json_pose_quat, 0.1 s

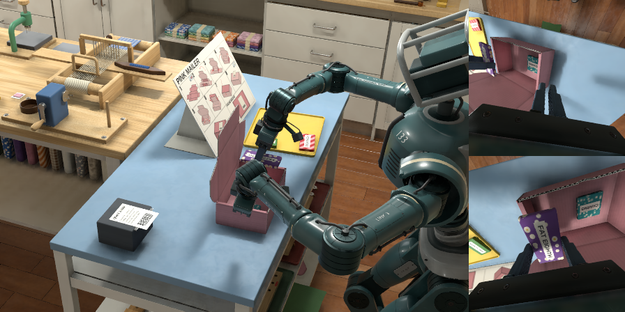R 514 -71 123, 27 -1 -96, 6 100 0, 55. L 487 198 145, 15 -51 -85, 11 86 -50, 8. Base. Camera 195 1510 1199, 20 -81 -56, -97 -26 3
{"right": {"position": [0.514, -0.071, 0.123], "rotation": [0.137, 0.028, 0.990, -0.003], "gripper": 0.055}, "left": {"position": [0.487, 0.198, 0.145], "rotation": [0.087, 0.034, 0.960, -0.263], "gripper": 0.008}, "base": [0.000, 0.000, 0.000]}

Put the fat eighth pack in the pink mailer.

{"right": {"position": [0.516, -0.037, 0.098], "rotation": [0.137, 0.017, 0.990, -0.001], "gripper": 0.053}, "left": {"gripper": 0.009}}
